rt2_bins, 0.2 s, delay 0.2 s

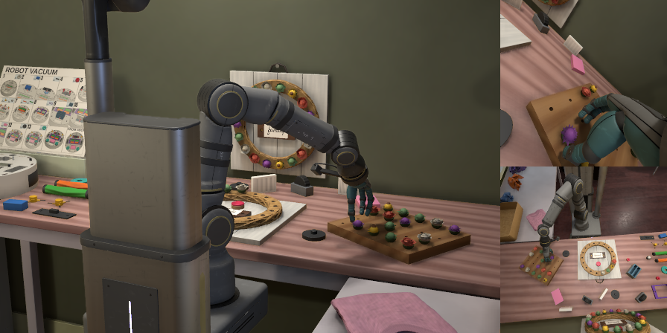R 415 -234 842, 0 0 -100, 98 -20 0, 48, tips 13 9 104, 20 70 105, 5 70 105. Base. Camera -1166 -683 1381, 88 41 -25, 42 -91 0

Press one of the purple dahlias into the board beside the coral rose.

0 128 128 116 128 128 128 136 129 132 128 128 124 128 128 124 128 128 128 128
